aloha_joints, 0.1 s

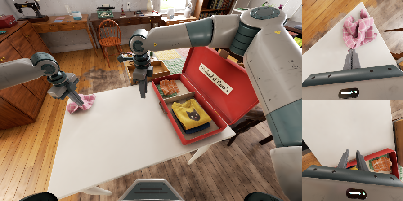R joints 104 11 -102 96 -77 80 5, 562 39 162, 0 0 -100, 98 -21 0, 29. L joints 88 67 -91 114 84 -84 -55, 550 402 98, 10 0 -99, 97 -21 10, 1. Torso joints 642. Base. Head 0 48. Camera 134 2 585, 67 0 -75, 0 -100 0
[1.545, 1.176, -1.591, 1.991, 1.463, -1.461, -0.962, 0.01, 1.821, 0.188, -1.776, 1.683, -1.346, 1.394, 0.092, 0.22, 0.642, 0.000, 0.000, 0.000, -0.001, 0.838]

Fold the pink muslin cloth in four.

[1.585, 1.200, -1.557, 2.088, 1.470, -1.485, -0.891, 0.00, 1.821, 0.188, -1.775, 1.683, -1.347, 1.394, 0.092, 0.22, 0.641, 0.000, 0.000, 0.000, -0.001, 0.838]
